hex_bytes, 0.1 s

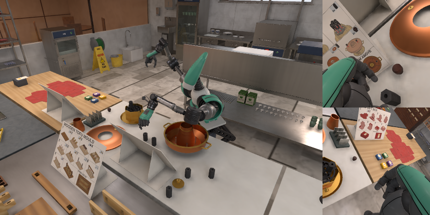R -91 563 1756, -1 100 0, -100 -1 6, 28, tips 15 17 124, 15 77 125, 7 43 74, -10 40 66, -21 39 60. L -127 864 1287, 0 100 0, 67 0 75, 30, tips 14 -15 124, 15 -78 125, 7 -43 74, -10 -40 66, -22 -39 60. Base. Camera 981, 0 48 88, 100 0 0

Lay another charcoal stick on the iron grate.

800800800800800800B318008008008008008008008008008008008008008008007EB7F787F800800800AF0800800800800800800800800800800800800800800800800800800
